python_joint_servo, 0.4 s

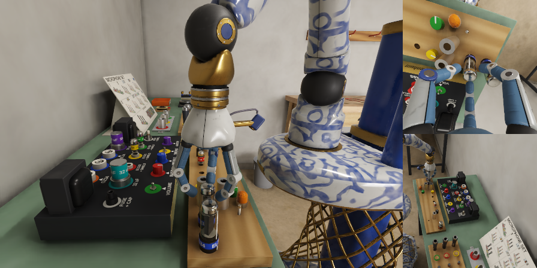R joints -49 25 -15 109 8 47 -45, 405 257 109, -1 -1 -100, 26 96 -1, 39, tips 0 -28 147, 24 14 147, -24 13 147. Torso joints 555. Base. Camera 435 577 318, -5 -95 -32, -100 5 1
arm.servo_j([-0.852, 0.438, -0.258, 1.903, 0.144, 0.827, -0.786])
arm.gripper.move(0.039)
arm.move_thumb(0.000, -0.028, 0.147)
arm.move_index(0.024, 0.014, 0.147)
arm.move_middle(-0.024, 0.013, 0.147)
torso.move(0.555)
base.move(0.000, 0.000, 0.000)

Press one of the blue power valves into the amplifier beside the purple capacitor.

arm.servo_j([-0.867, 0.460, -0.278, 1.914, 0.167, 0.796, -0.805])
arm.move_thumb(0.000, -0.027, 0.146)
arm.move_index(0.024, 0.014, 0.146)
arm.move_middle(-0.024, 0.014, 0.146)
